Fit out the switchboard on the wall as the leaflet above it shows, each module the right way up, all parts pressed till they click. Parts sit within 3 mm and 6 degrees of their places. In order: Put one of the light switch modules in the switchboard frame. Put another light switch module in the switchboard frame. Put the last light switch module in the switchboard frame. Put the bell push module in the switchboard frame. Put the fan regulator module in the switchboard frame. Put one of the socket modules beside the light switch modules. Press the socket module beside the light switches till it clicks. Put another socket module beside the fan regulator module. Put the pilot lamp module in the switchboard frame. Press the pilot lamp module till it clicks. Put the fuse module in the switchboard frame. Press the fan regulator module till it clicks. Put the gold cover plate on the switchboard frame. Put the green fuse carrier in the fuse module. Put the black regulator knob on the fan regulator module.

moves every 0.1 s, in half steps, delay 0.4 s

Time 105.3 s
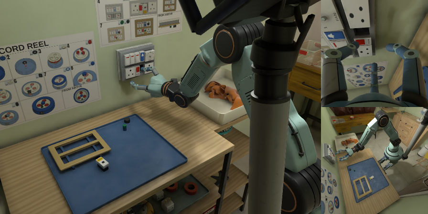C532 R482629507428512568469583454066t500454648i534520647m466519647e552556416

R471492378415528521500
R463496389413532522500
R459498397412534520500
R457500405414536517500
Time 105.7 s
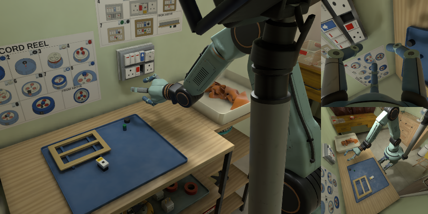C532 R484628483433533566457555428062t500461647i534520647m466519647e558543399

R457502414423538512500
R454504416425538508500
R454506420428538501500
R452510421428540497500
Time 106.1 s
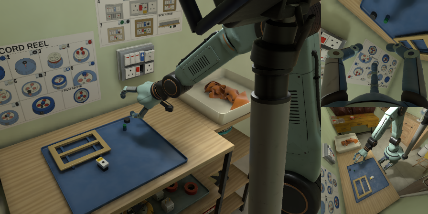C532 R477628459439561551434497425062t500461647i534520647m466519647e566536384

R451514422430540493500
R450522421432538487500
R448534422432538480500
R447554424435536474500
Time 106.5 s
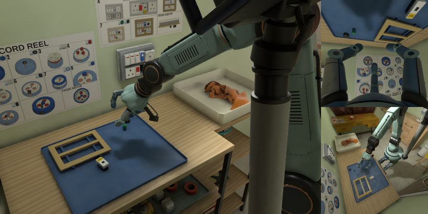C532 R468630441448581528417461460062t500461647i534520647m466519647e564536383

R449572430440534471500
R465572453458522474500
R482558478478510483500
R495534491
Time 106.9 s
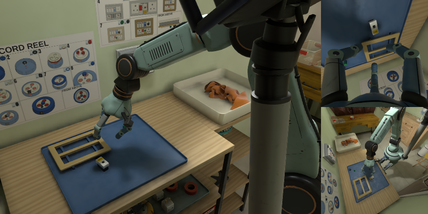C532 R458636424463593498407463507062t500461647i534520647m466519647e553541388

R499512498
R500502500498500501500
hold
hold
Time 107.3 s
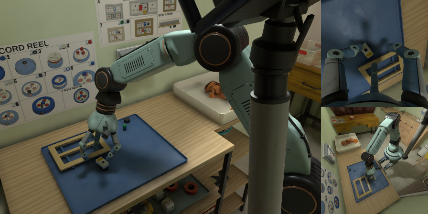C532 R452650415477595478405484527062t500461647i534520647m466519647e537552395

hold
R500512500499500498500
R502522499
R502526499
